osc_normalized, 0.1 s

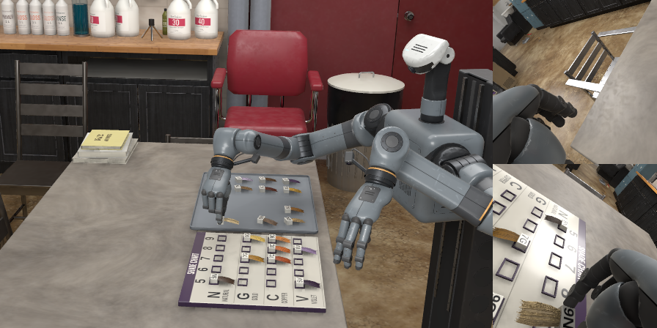R 610 -109 839, 1 3 -100, 53 85 3, 11, tips 16 26 123, 25 63 125, 6 44 64, -13 42 56. L 434 443 1003, 0 0 -100, -71 -70 0, 96, tips 17 13 122, 29 -106 123, 6 -107 125, -18 -107 121. Base. Camera 945 1599 1633, -22 -91 -34, -97 23 2

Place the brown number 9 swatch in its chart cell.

[0.004, 0.015, -0.019, 0.000, 0.000, 0.000, 1.00, 0.000, 0.000, 0.000, 0.000, 0.000, 0.000, 0.000, 0.000, 0.000, 0.000, 0.000, 0.000, 0.000, 0.000, 0.000, 0.000, 0.000, 0.000, -1.00, 0.000, 0.000, 0.000, 0.000, 0.000, 0.000, 0.000, 0.000, 0.000, 0.000, 0.000, 0.000, 0.000, 0.000, 0.000]
